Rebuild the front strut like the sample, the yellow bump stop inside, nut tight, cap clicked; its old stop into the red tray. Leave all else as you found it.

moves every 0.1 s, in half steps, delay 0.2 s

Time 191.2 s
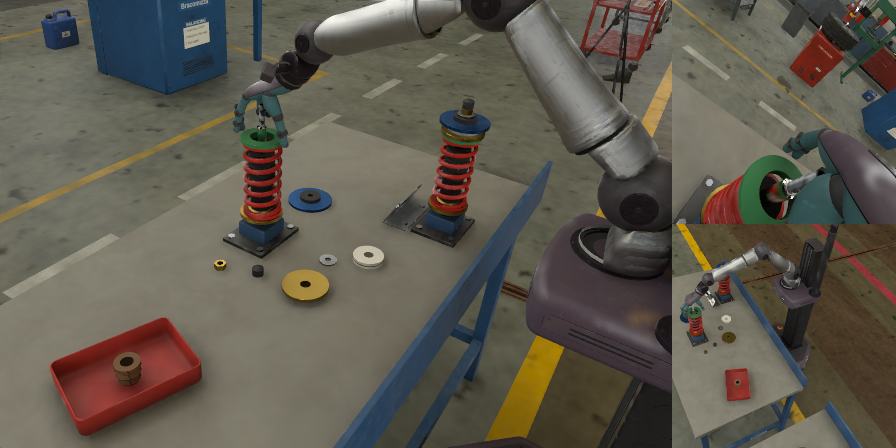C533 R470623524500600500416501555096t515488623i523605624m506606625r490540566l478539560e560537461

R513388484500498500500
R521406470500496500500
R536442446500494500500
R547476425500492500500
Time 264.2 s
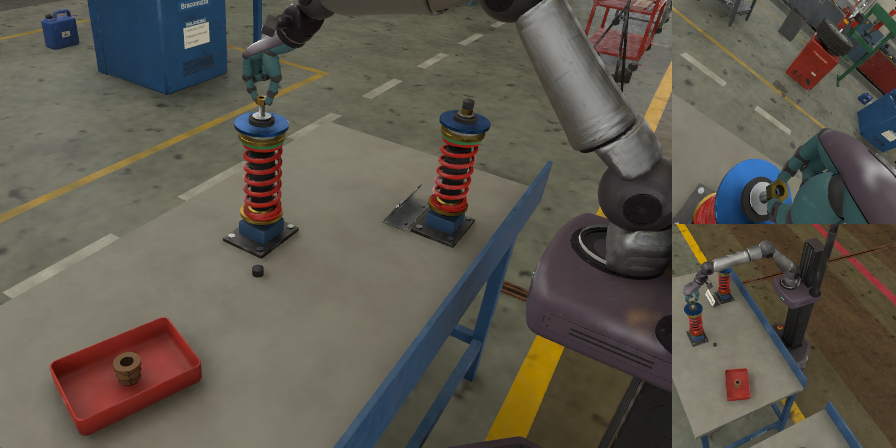C533 R471606524500600500416500555008t515530624i515563625m507545563r490543556l478542551e562533456

R503512499
R503512499
R503512499
R504512502
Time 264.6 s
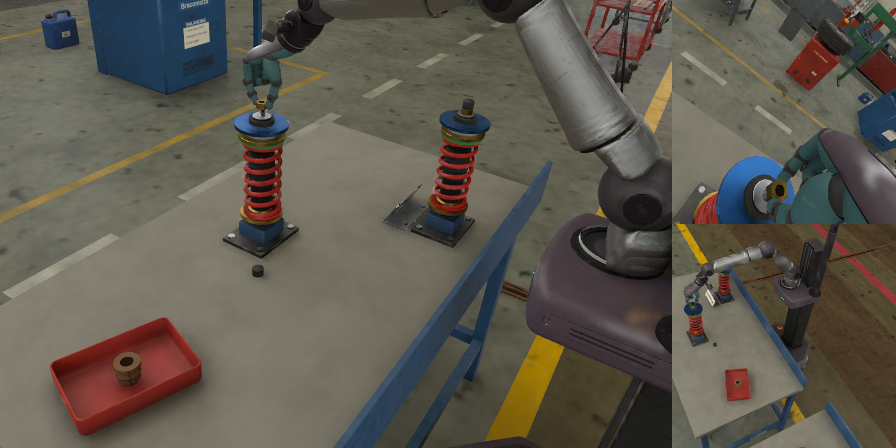C533 R471608524500600500416500555008t515530624i515563625m507545563r490543556l478542551e561534457

R504510502
R504508502
hold
hold
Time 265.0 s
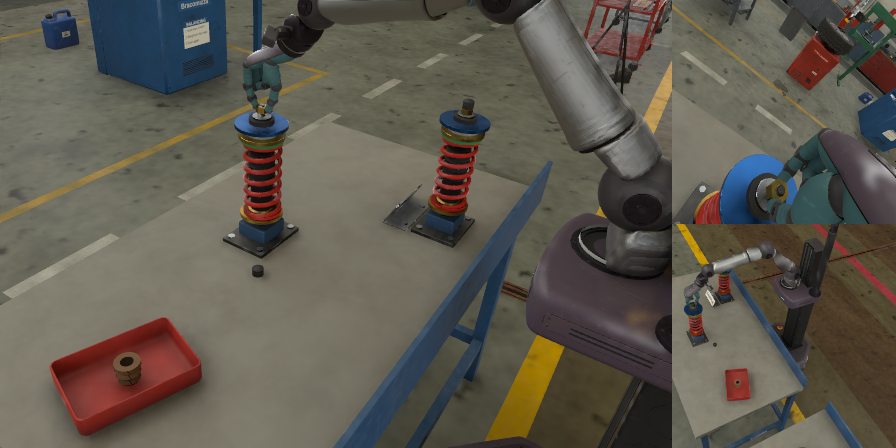C533 R471610524500600500416500555008t515531624i515563625m507545563r490543556l478542551e561534457

Rt501507498i501493498
Rt500502499i500498499
R502502501t500499500i500501500
Rt500497500i500503500
Rt500495500i500505500
Rt500482500i500517500m500499505r500498504l500498504
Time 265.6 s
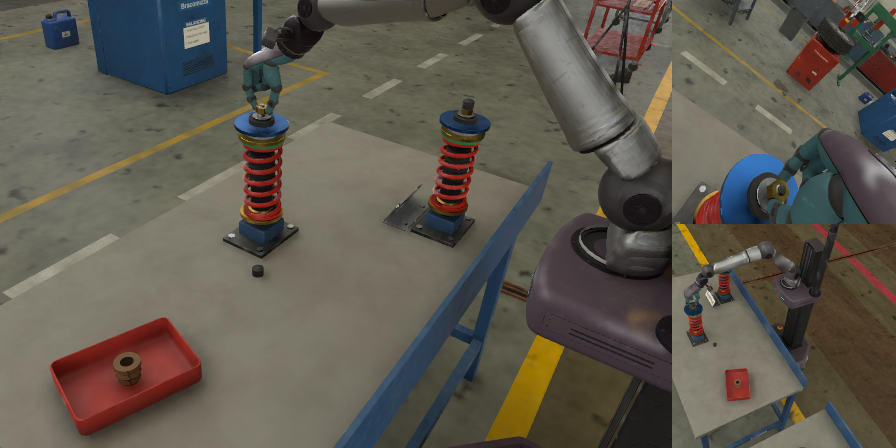C533 R471610524500600500417500555011t515529624i515564625m507545563r490543556l478542551e561534457

Rt500476501i500523501m500498507l500499503
R503498499t500481500m500498508r500498507l501498506
Ri500510500m499500506
Rm499501504l500500503
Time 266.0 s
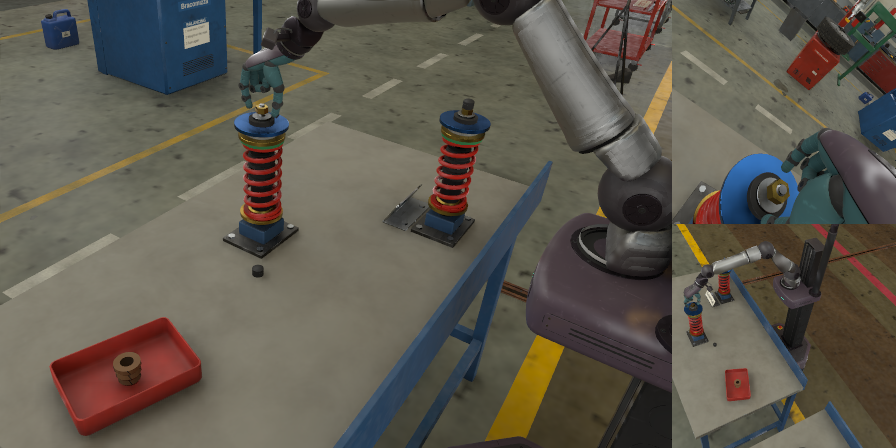C533 R471610524500600500417500555042t515507625i515586626m507543570r490541560l478540554e561534457

Rr500500502l500500502
Rm500500502r500500502l500500502
Rr500500502
R501498503
R498498504r500499501
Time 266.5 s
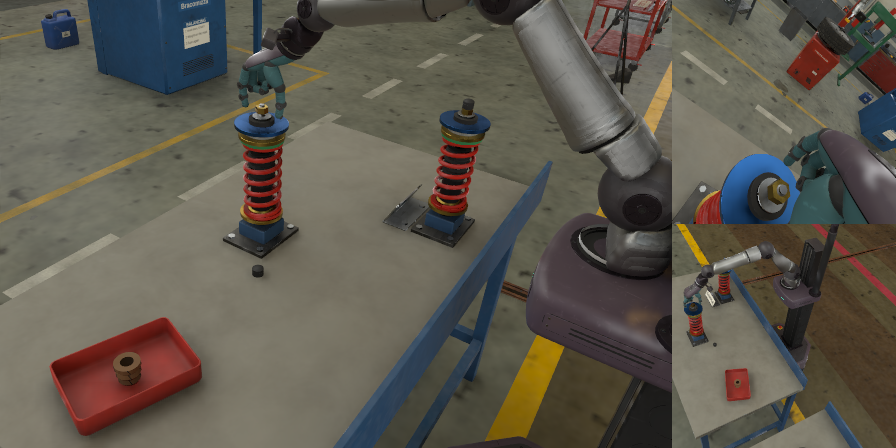C533 R470611524500600500417500555047t515504624i515589625m506543574r490541565l478539559e561534457

R498500504
R496500505
R496500505
R496500505
R497500503
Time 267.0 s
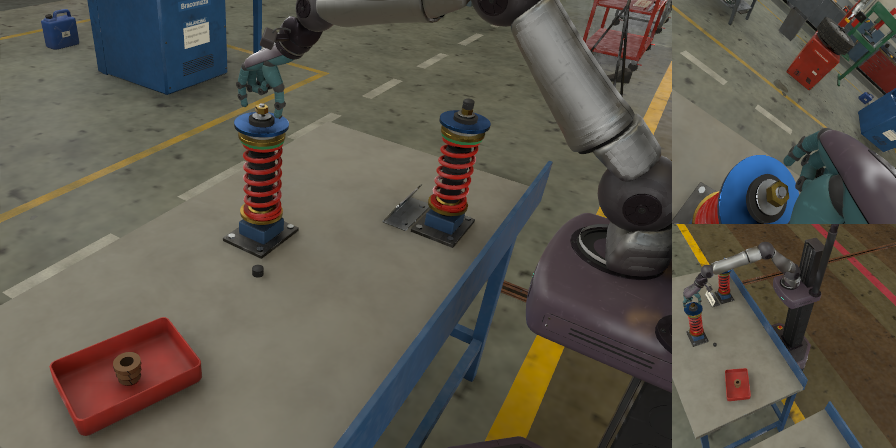C533 R470611525500600500416500555047t515504624i515589625m506543574r490540566l478539559e560535458

R497500503
R496498505
R496498505
R496498505
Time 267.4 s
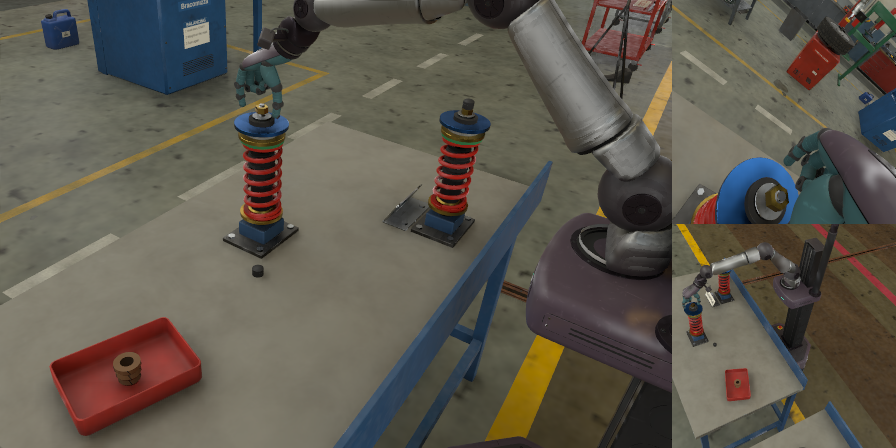C533 R469611525500600500416500555047t515504624i515589625m506543574r490540566l478539559e559536458

R496500505
R496500505
R496500505
hold
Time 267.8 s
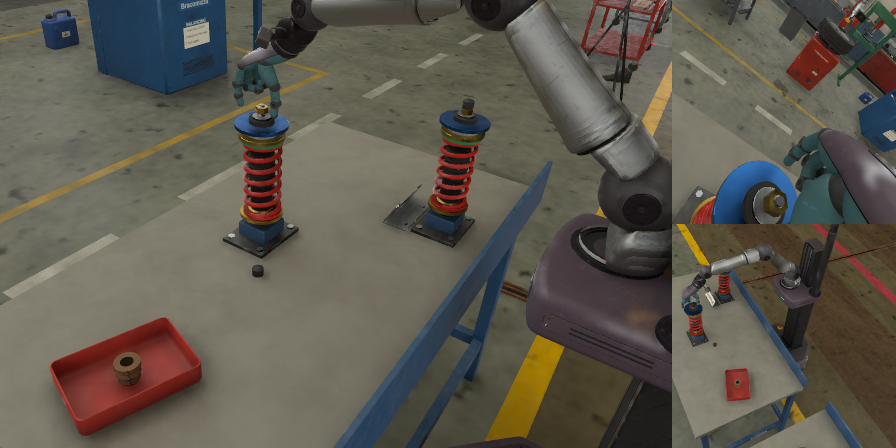C533 R468611526500600500417500555047t515504624i515589625m506543574r490540566l478539559e558537459

R498500504
R498498504
hold
hold
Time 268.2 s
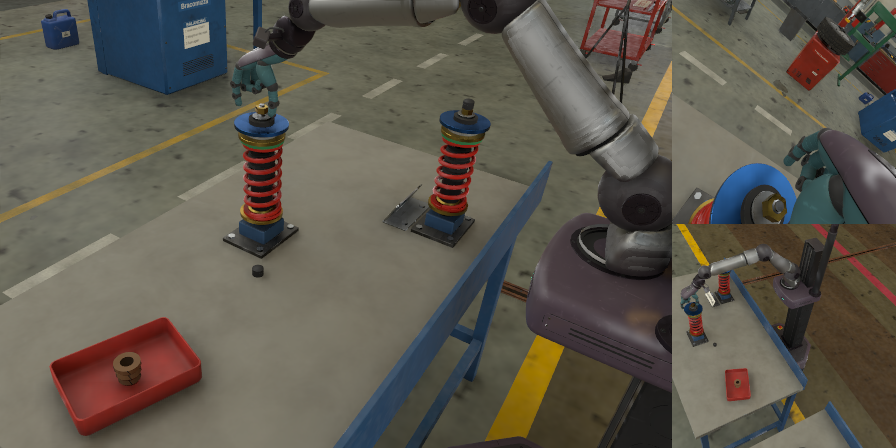C533 R467611527500600500417500555047t515504624i515589625m506543574r490540566l478539559e558538459

R502498501
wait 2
R486498503
R472498505
R465500507
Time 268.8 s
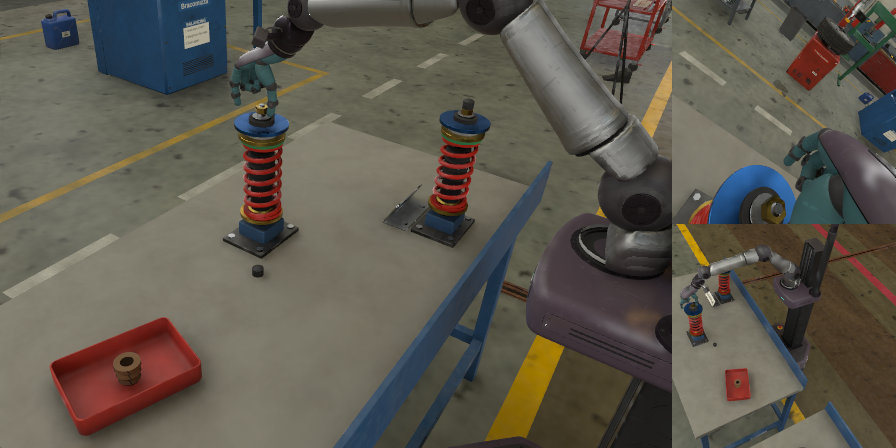C533 R466611527500600500417500555047t515504624i515589625m506543574r490540566l478539559e557539460

R467500506
R474500511
R480500517t500509501
R489500526t497510501
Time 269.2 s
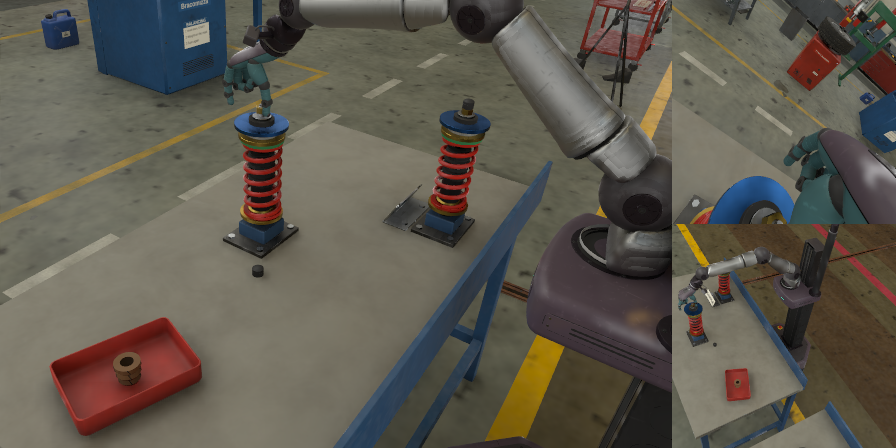C533 R461611527500600500416500555054t517497624i515589625m506543574r490540566l478539559e554544461

R500498530t495510501
R513498530t493509500
R522498525t491505500
R529498514t490499499
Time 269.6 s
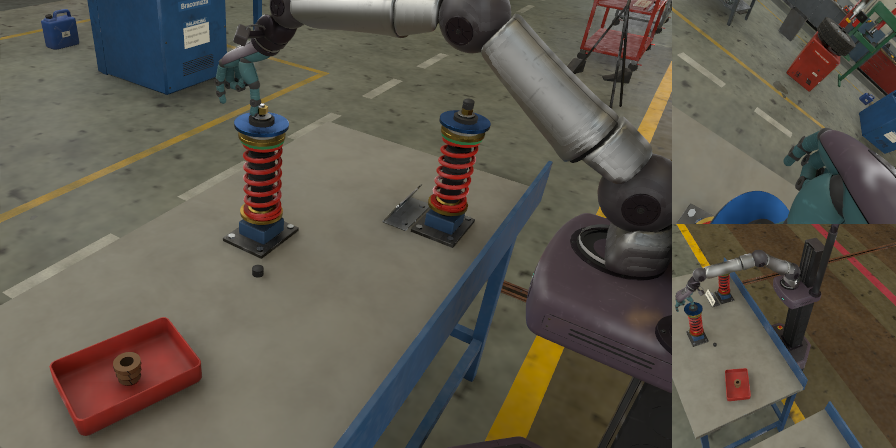C533 R458611530500600500417500555043t521508625i515589625m506543574r490540566l478539559e552547464

R533500505t491494499
R531500494t494491499
R524502484t497489500
R514500478t501488500
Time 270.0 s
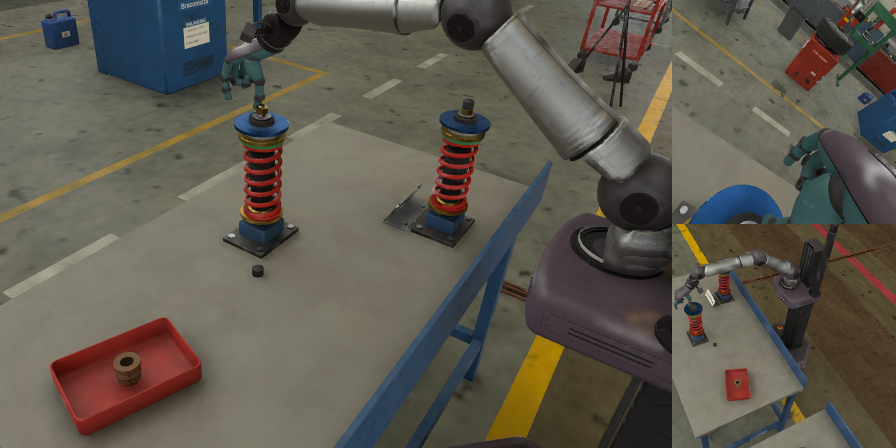C533 R462611533500600500417500555037t511514624i515589625m506543574r490540566l478539559e555544464

R505500474t504490500
R494498473t506493500
R487498479t507497500
R480500485t509500501
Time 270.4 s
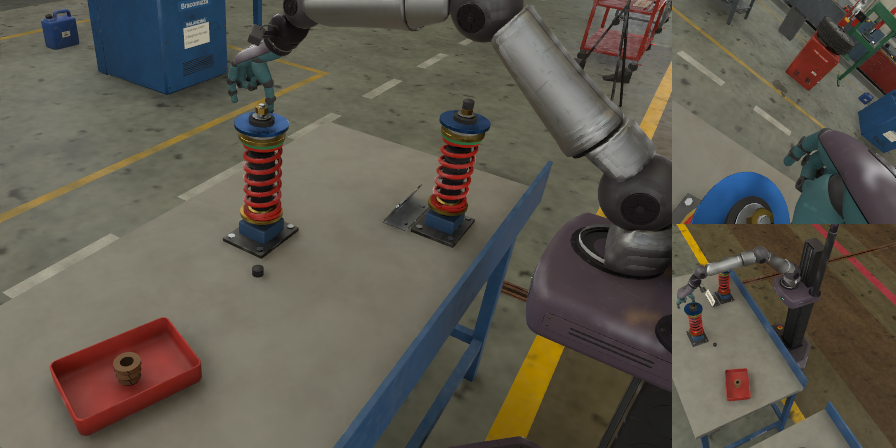C533 R464611530500600500416500555050t508501623i515589625m506543574r490540566l478539559e556541462

R476500494t510503501
R475498502t510506501
R479498513t507510501
R488498523t502512501
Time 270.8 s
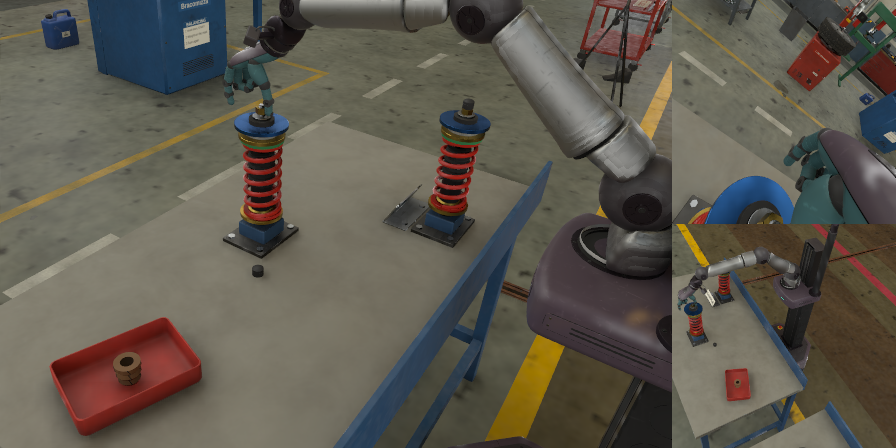C533 R462611528500600500416500555057t515494623i515589625m506543574r490540566l478539559e554544462

R501498529t498510501
R512498527t495509500
R521498522t493506500
R528500516t490502500
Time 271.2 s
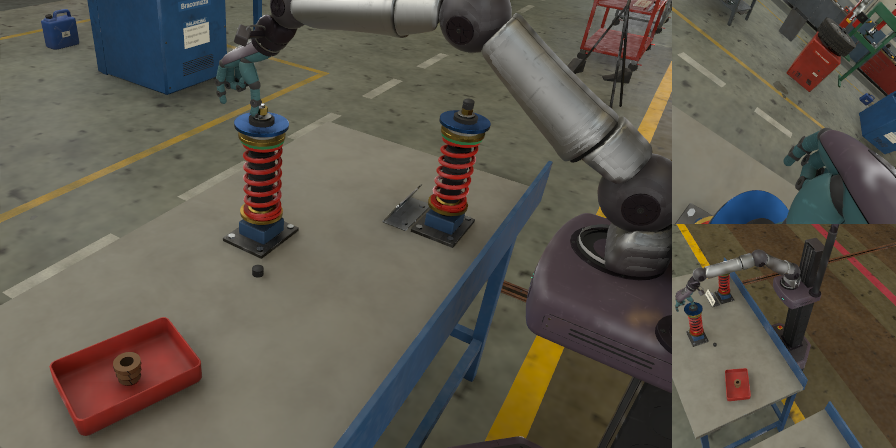C533 R458611530500600500417500555046t524506625i515589625m506543574r490540566l478539559e553546464

R532500507t489497500
R531502498t489492500
R527504488t492487499
R518502477t496484499
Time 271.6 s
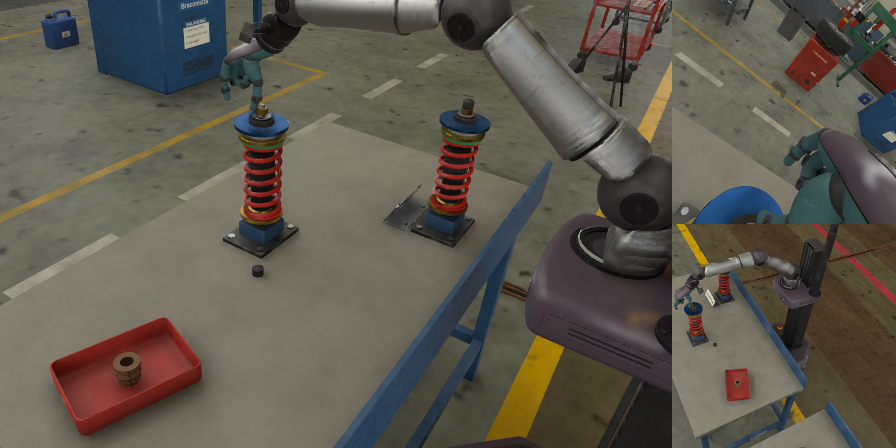C533 R461611533500600500417500555033t516518624i515589625m506543574r490540566l478539559e555544464

R507502473t501486499
R494500473t504489500
R486498477t507493500
R480500485t508497501
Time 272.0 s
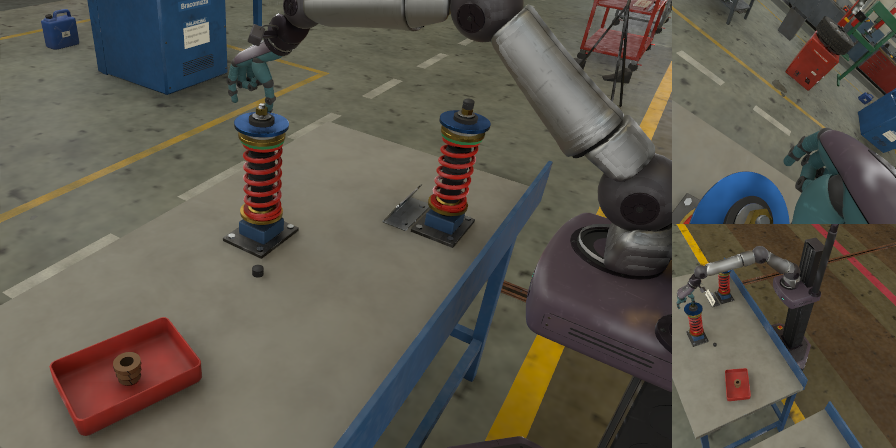C533 R464611530500600500416500555049t507502623i515589625m506543574r490540566l478539559e556541462

R477500492t509501501
R477498503t509505501
R479498513t507509501
R488498523t503511501
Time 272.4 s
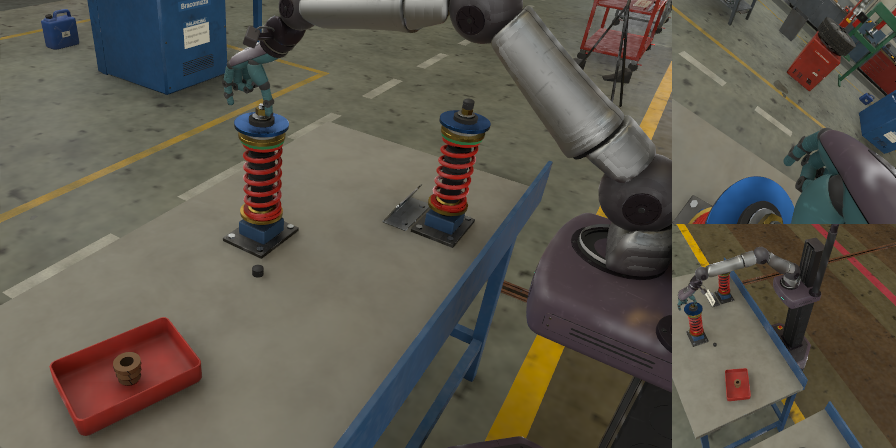C533 R462612528500600500416500555058t514493623i515589625m506543574r490540566l478539559e554543462

R501498529t498510500
R512498529t496509500
R520498524t493507500
R528500516t491503500e506494501
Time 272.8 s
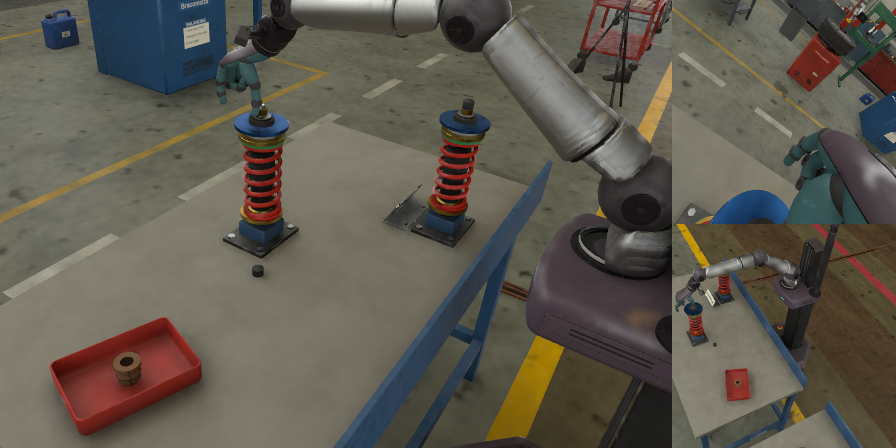C533 R458611530500600500417500555048t524504624i515589625m506543574r490540566l478539559e553546464

R532500507t489499500
R532502496t489493500
R529504488t491487500
R518504477t496483500
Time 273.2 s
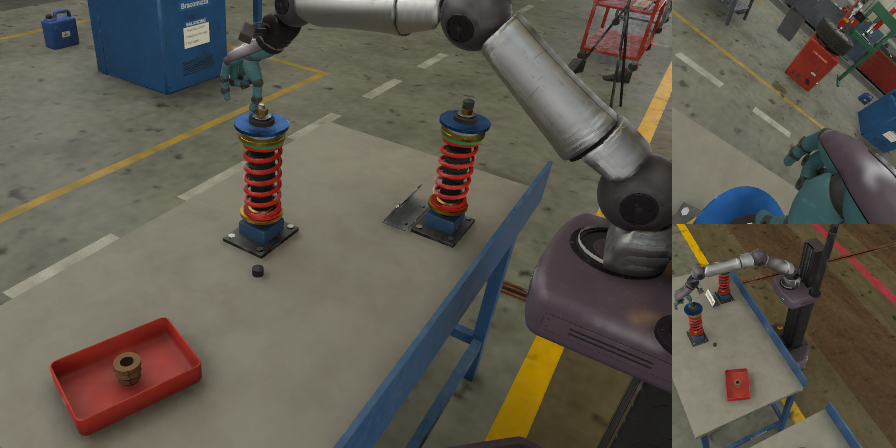C533 R461611533500600500417500555033t518518624i515589625m506543574r490540566l478539559e554545463

R509502473t501483500
R501500477t504487500
Rt507492500
Rt508497500
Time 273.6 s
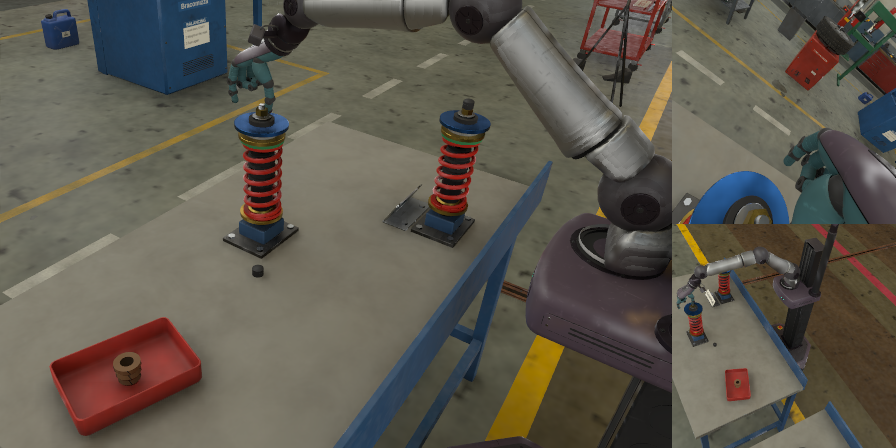C533 R464612530500600500416500555049t508502623i515589625m506543574r490540566l478539559e556542461

Rt507502501
Rt504504501
Rt503505501
Rt502507501
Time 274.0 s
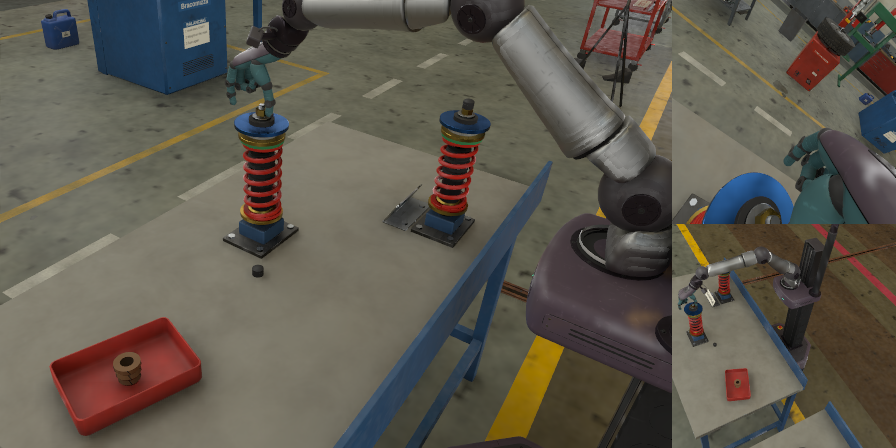C533 R464612529500600500416500555055t516496624i515589625m506543574r490540566l478539559e555542461

R495500496t501508500
R488500493t501509500
R479500493t500509500
R475498498t501510501
R476498509t500511501
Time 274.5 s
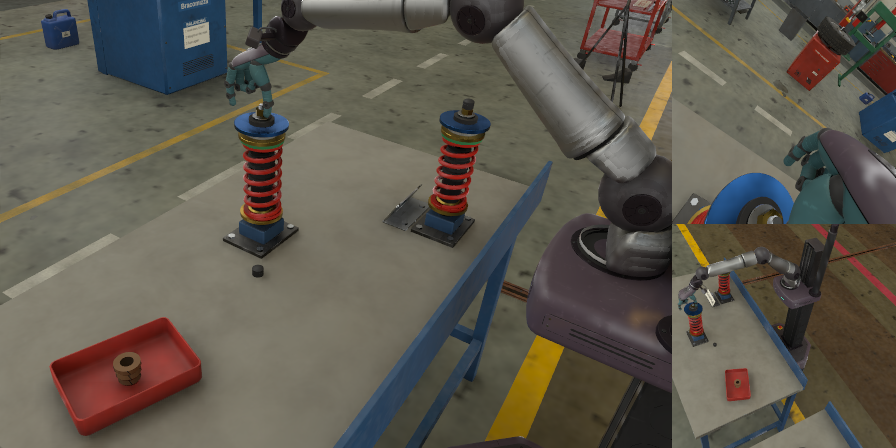C533 R463612528500600500416500555052t517499624i515589625m506543574r490540566l478539559e555542460

R483498519t498511501
R493498525t497511500
R503498529t495509500
R512500527t494506500
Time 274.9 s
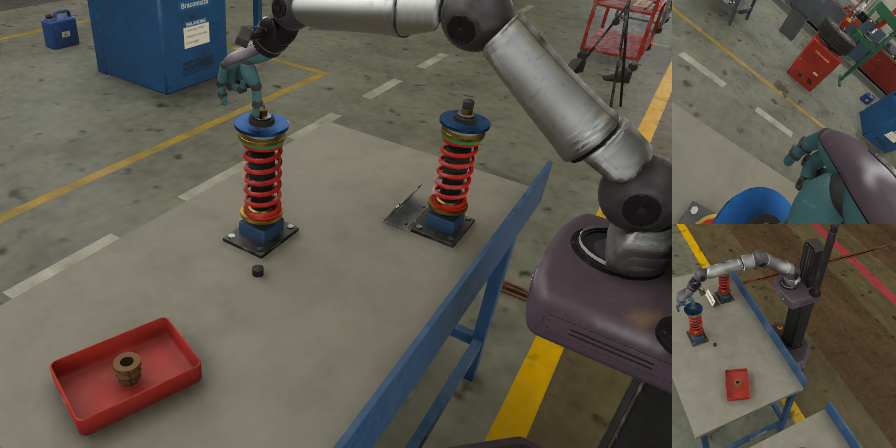C533 R459612529500600500417500555045t521506625i515589625m506543574r490540566l478539559e552546462

R521500522t493501500
R527500514t494497500
R531502504t494494500
R528502495t496491500
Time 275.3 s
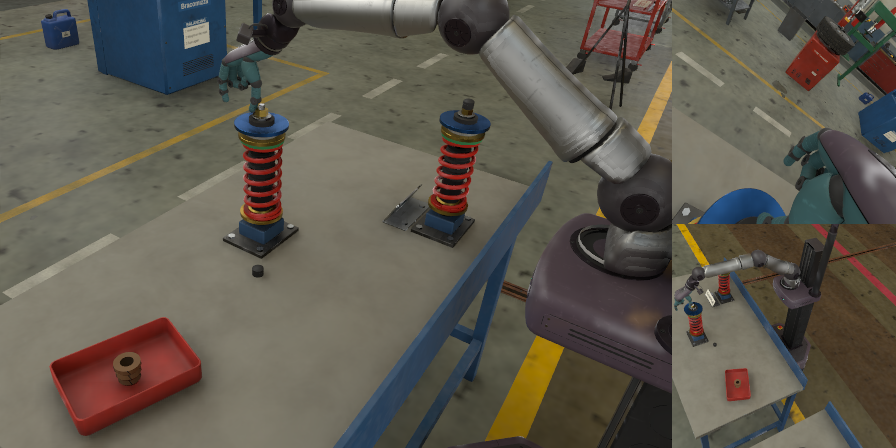C533 R460612533500600500417500555036t517515624i515589625m506543574r490540566l478539559e553546464

R524502484t498488500
R517502477t501485499
R505502472t503485499
R495502472t506486499
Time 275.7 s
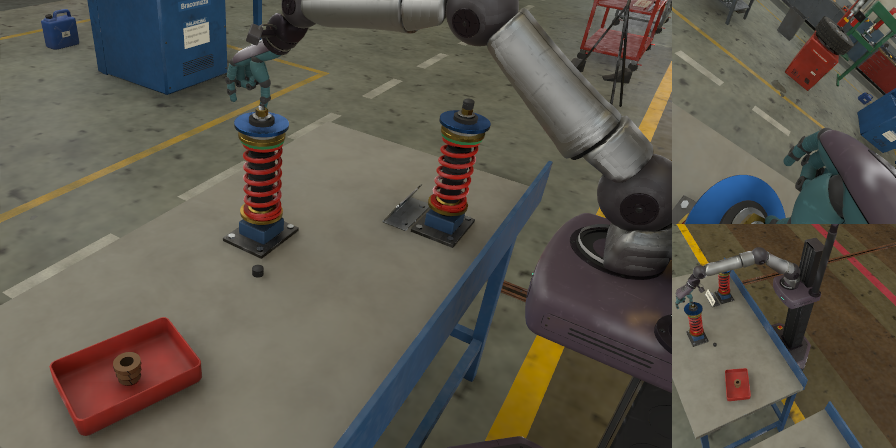C533 R464612532500600500417500555040t510512624i515589625m506543574r490540566l478539559e555543463

R484500476t508491500
R478498484t508497500
R475498493t507502501
R476498505t505506501
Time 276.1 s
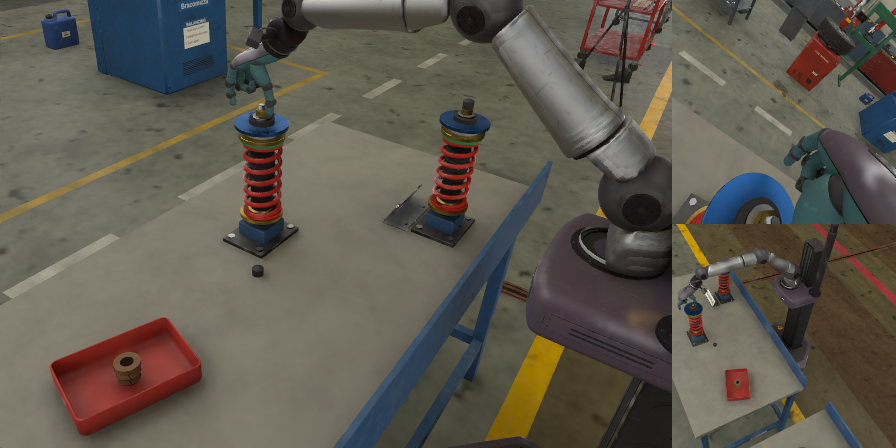C533 R463612528500600500416500555056t513495623i515589625m506543574r490540566l478539559e555542461

R481498514t502509501
R492498523t500510500
R499498528t498510500
R493500532t496509500
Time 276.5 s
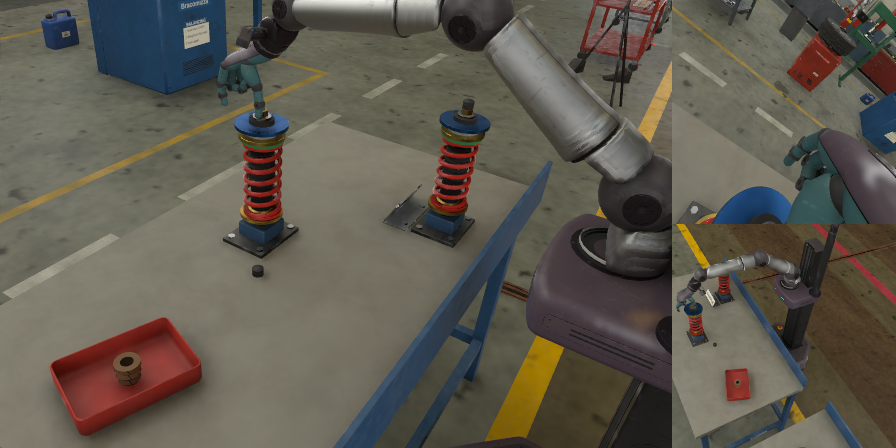C533 R459612529500600500416500555052t522499624i515589625m506543574r490540566l478539559e553546462

R489500532t493507500
R507500534t491504500
R535500530t494501501
R556496511t498497501
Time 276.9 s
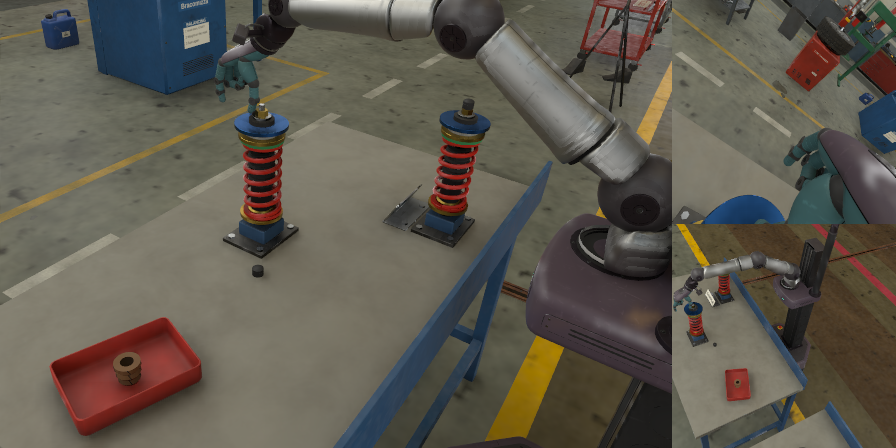C533 R457612534500600500417500555043t517508624i515589625m506543574r490540566l478539559e551550466

R563496485t500496501
R547498457t500496500
R526500439
R511500448
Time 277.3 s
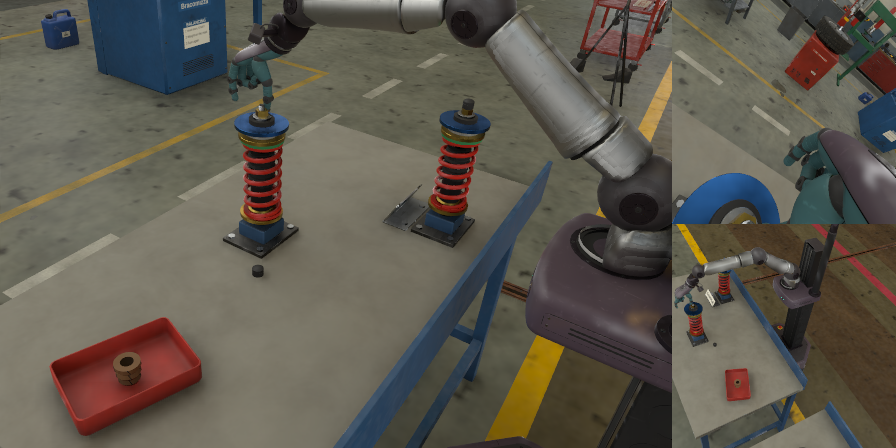C533 R466612534499600500417500555046t515506625i515589625m506543574r490540566l478539559e556542464

R504500469
Rt501500500
hold
hold
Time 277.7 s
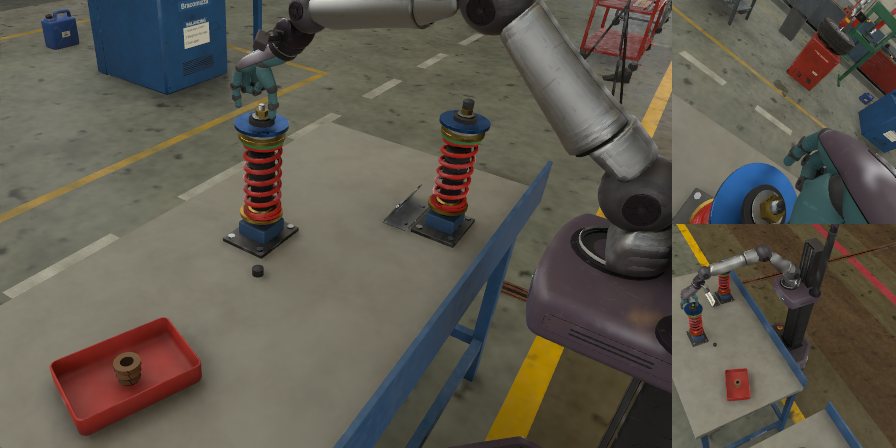C533 R467612527500600500416500555047t515504624i515589625m506543574r490540566l478539559e558538459

R504496500t500505500i500494500
R505496498t500511500i500488500
R508496497500498500500t500511500i500488500
R510498496500496500500t500510500i500488500
R511498494t500498500i500495500
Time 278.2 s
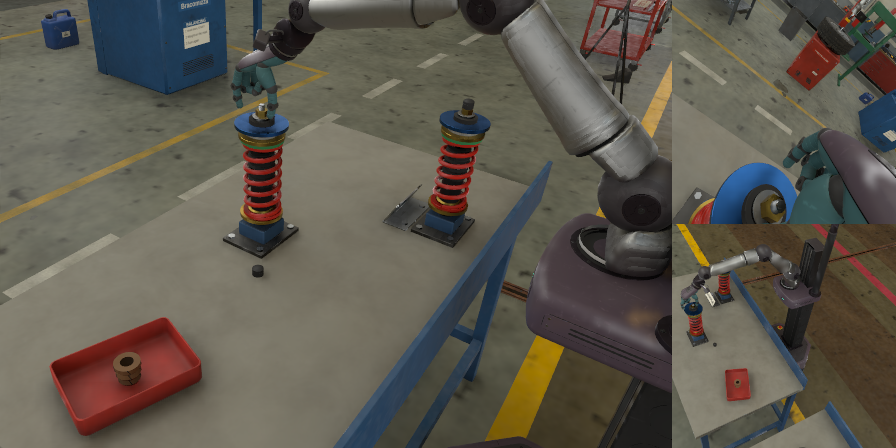C533 R467612527500600500417500555037t515511625i515581625m506543574r490540566l478539559e558538459

R513498495500494500500t500496500i500495500
R512496492t500508499i501491498m500500499r500500499
R514496493500494500500t502525495i503477494m500500497r500500497l501500498
R514496493t500504500i499500500m500501500r500500501l501500501
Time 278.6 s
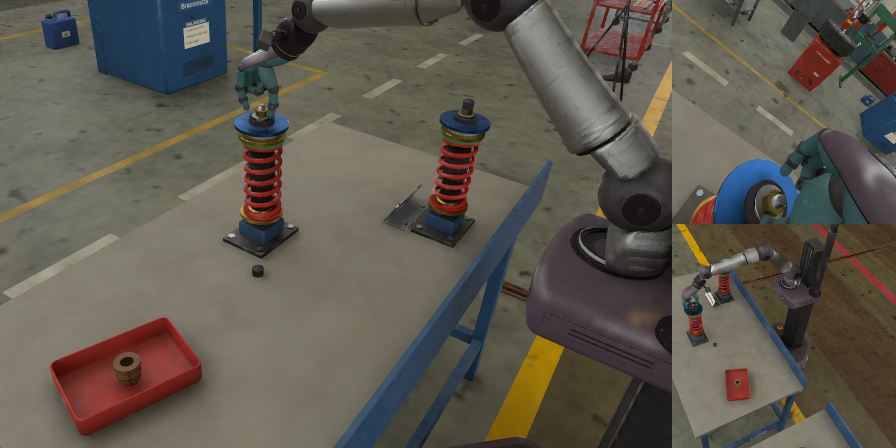C533 R468612526500600500415500553032t515511625i515573625m506543574r490540566l478539559e560536459

R513496495500496500500t499500500i499504501r500500501
R510496496500496500500t499498501i498513503m500500502
R509498495i499506501
hold
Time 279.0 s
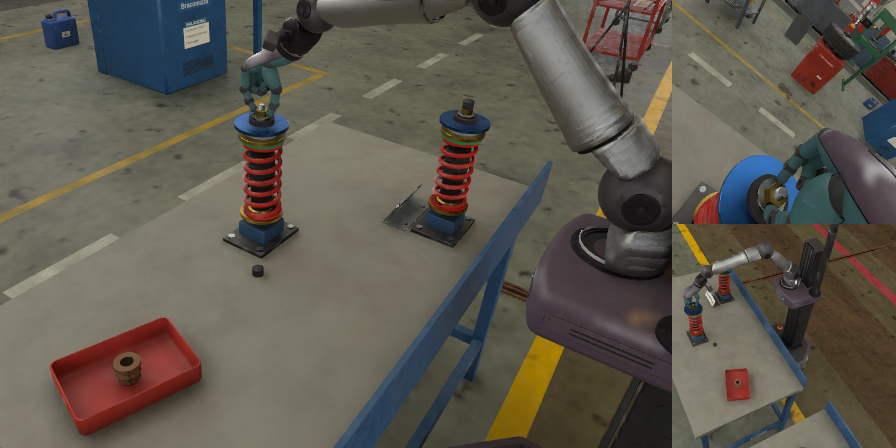C533 R470611525500600500414500551020t515521624i516567625m506544574r490540566l479539560e561535459

hold
hold
Rt500505500i500495500
hold
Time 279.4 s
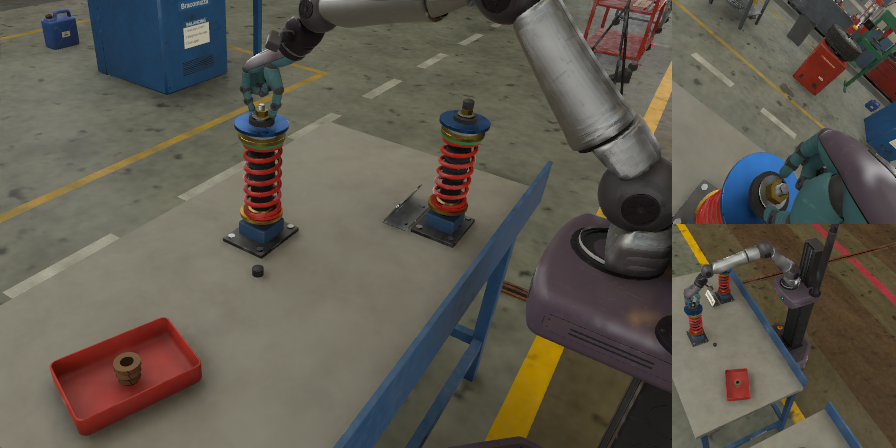C533 R471611524500600500413500550020t515522624i515572625m506543575r490540566l479539560e562534459

Rt500505500i500495500
Rt500504500i500495500
Rt500504500i500495500
Ri500495500
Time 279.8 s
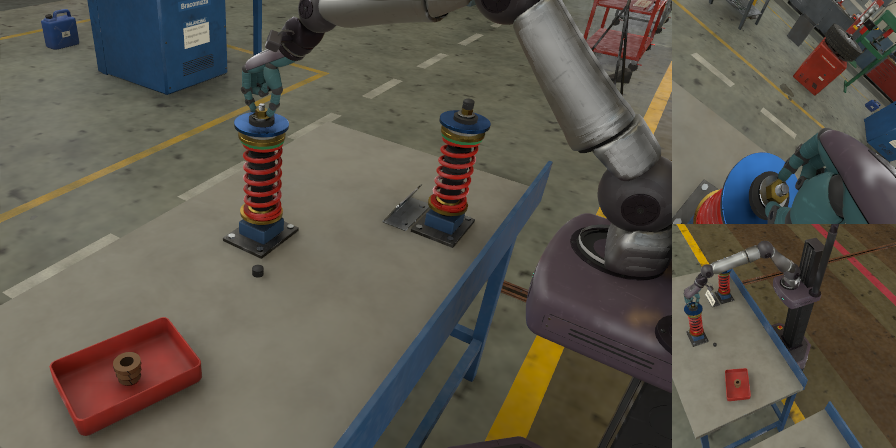C533 R471611524500600500413500550012t515528624i515566625m506543574r490540566l479539560e562534459

Rt500501500i501494500
Rt500507498i501491497m500500499l500500499
Rt502523492i504477491m500500497r500501498l500500498
Rt504536483i507465481r500500497l500500497
Rt505539481i508463479m500500497
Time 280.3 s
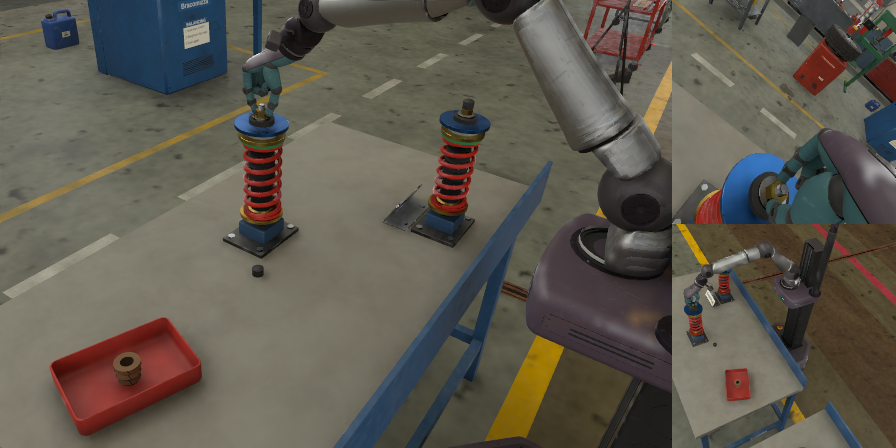C533 R470611524500600500413500550007t515530624i515562625m506543573r490540565l479539559e562534459

Rt505539481i508462479m500500497r500500497l501500497
Rm500500497r500500497
Rm500500497l501501498
Rm500500497r500500497l500500498
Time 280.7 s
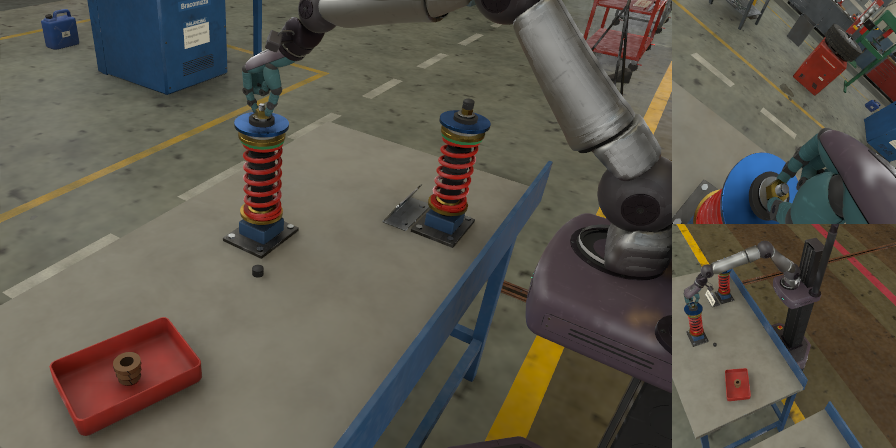C533 R471611524500600500413500550006t515532624i515562625m506544570r490540562l479539556e562534459

hold
Rm500500497r500501497l500500498
R504498500500502500500
R503498499500514500500m500500497l500501498
R503498499500528500500m500501498r499501498
R503498499500540500500
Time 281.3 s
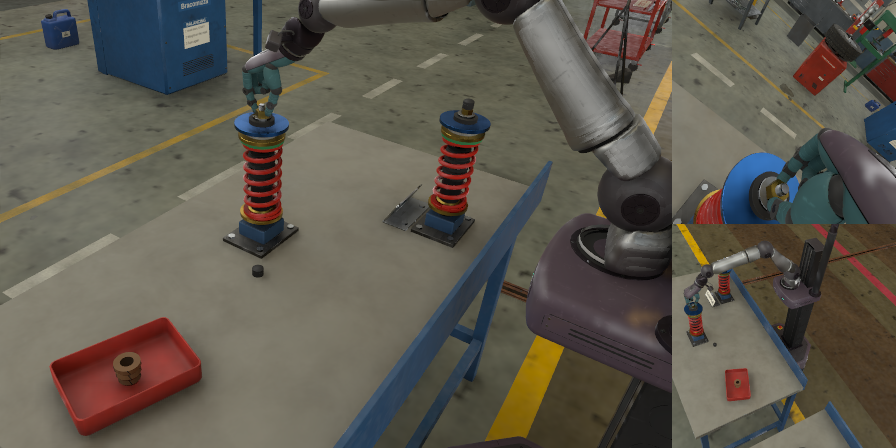C533 R471611524500600500414500550006t515532624i515562625m507544565r491541558l479540553e561534458

R503498499500546500500
R504498502500550500500t507538481m500501499r500502499l500501499
R504498502500550500500
R504498502500550500500
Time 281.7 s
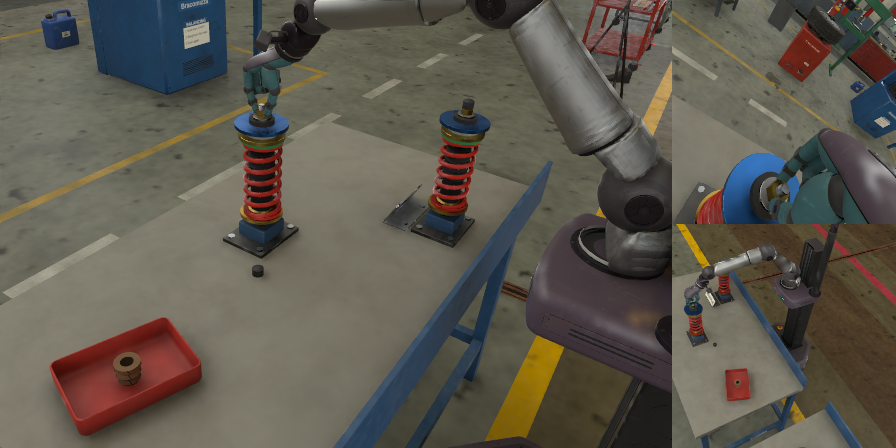C533 R470611524500600500426500567006t512532624i516562625m507545563r490541556l479541552e557536451

R504498502500548500500t511538481
R504498502502550501500e457540453
R506498502503550499500
R506498501501550498500t514538480i507463479
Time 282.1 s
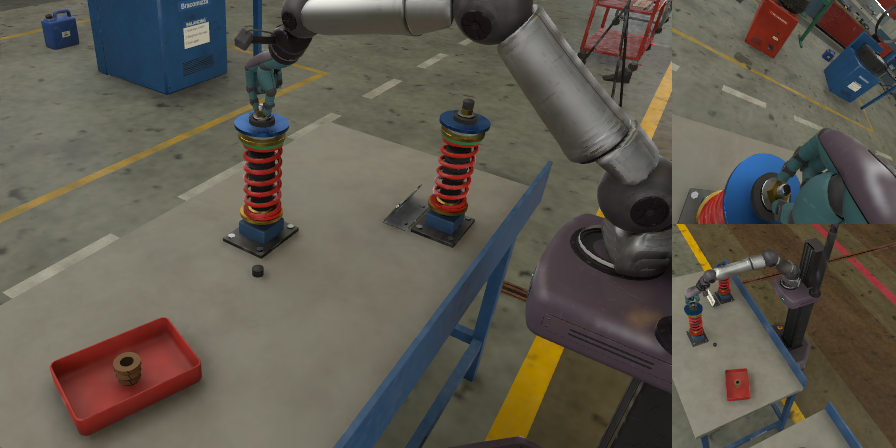C533 R470611524500600499446500584006t509532623i516561625m507545563r490543556l478542551e551540444

R506498501501548498500
R506498501500540500500t517538480
R506498501500530500500
R506498501500524500500
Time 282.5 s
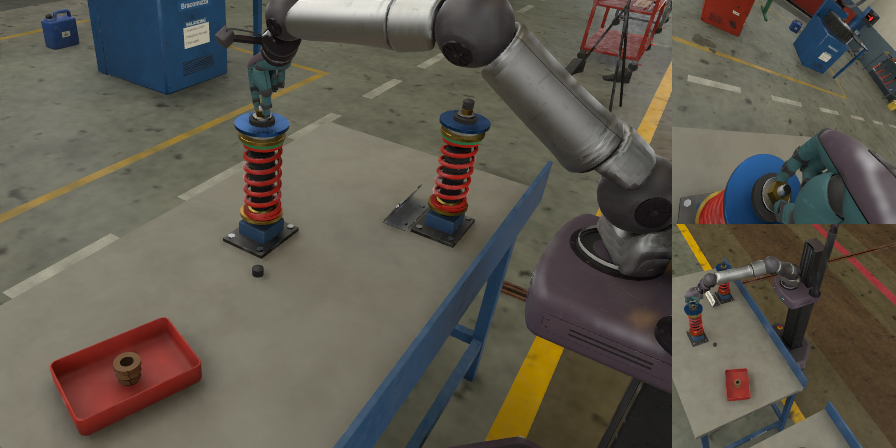C533 R470611524500600500469500595006t507533623i517561625m507545563r490543556l478542551e546546438

R506498501498520499500t519538480
R506498501498518499500
R506498501498518499500t521539480
R506498501499518497500
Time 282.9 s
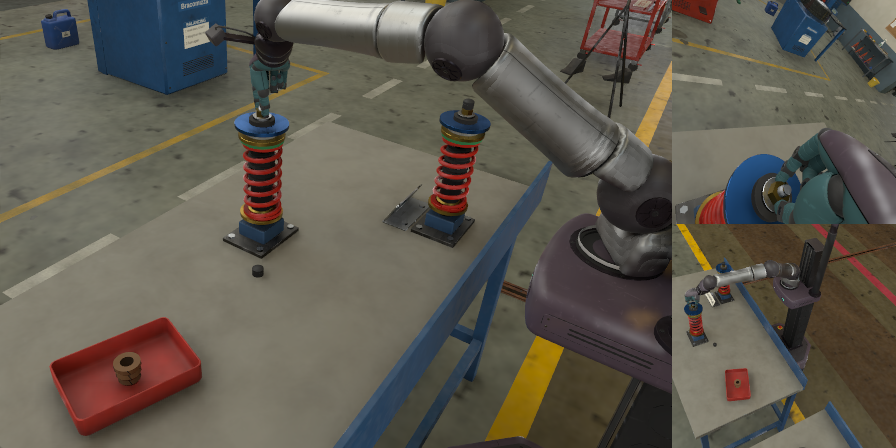C533 R470611524499600501481499598005t507533623i517561625m507545563r490543556l478542551e544549438

R504498500500498500500
Rt522539479
R504498500
hold
